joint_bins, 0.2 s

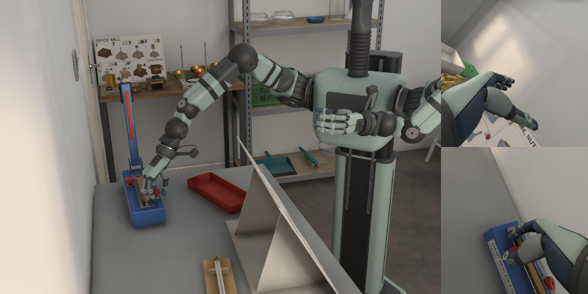R joints 127 8 -28 85 -20 -5 8, 607 -395 76, 1 3 -100, 96 -28 0, 29, tips 12 18 104, 20 57 105, 9 64 106, -9 34 56. L joints 142 34 20 137 -60 50 -1, 485 54 356, 37 -91 18, -91 -39 -10, 81, tips 13 10 103, 18 -89 104, 3 -89 105, -11 -90 102. Torso joints 667. Base. Camera 1607 505 755, -77 -52 -37, -54 84 -4

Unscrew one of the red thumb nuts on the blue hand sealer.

124 109 142 126 186 103 204 104 127 126 128 128 129 128 127 127 128 128 128 128 128 127 129 129 128 130 127 255 128 128 128 128 128 128 128 128 128 128 128 128 128 128 128 128
